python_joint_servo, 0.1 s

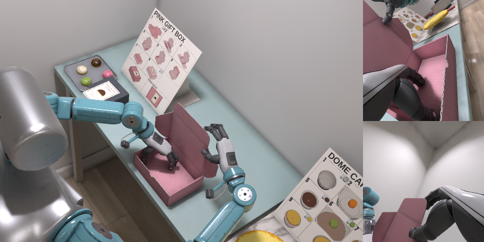R joints 43 24 -11 71 119 -59 -62, 608 -154 222, 25 86 -44, 44 31 84, 60, tips 15 9 124, 21 84 126, 4 84 125. L joints 64 12 -68 69 64 -53 -11, 554 -20 17, -4 -3 -100, -52 85 0, 74, tips 15 -1 124, 22 -91 125, 4 -91 125. Torso joints 291. Base. Camera -206 -610 1319, 55 38 -74, 66 -74 11
right.servo_j([0.748, 0.417, -0.197, 1.238, 2.083, -1.029, -1.089])
right.gripper.move(0.060)
right.move_thumb(0.015, 0.009, 0.124)
right.move_index(0.021, 0.084, 0.126)
right.move_middle(0.004, 0.084, 0.125)
left.servo_j([1.116, 0.218, -1.187, 1.198, 1.112, -0.926, -0.187])
left.gripper.move(0.074)
left.move_thumb(0.015, -0.001, 0.124)
left.move_index(0.022, -0.091, 0.125)
left.move_middle(0.004, -0.091, 0.125)
torso.move(0.291)
base.move(0.000, 0.000, 0.000)

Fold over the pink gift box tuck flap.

right.servo_j([0.786, 0.355, -0.134, 1.108, 2.132, -1.224, -1.428])
right.move_thumb(0.015, 0.010, 0.124)
left.servo_j([1.118, 0.197, -1.196, 1.151, 1.125, -0.945, -0.202])
left.gripper.move(0.079)
left.move_middle(0.004, -0.098, 0.127)
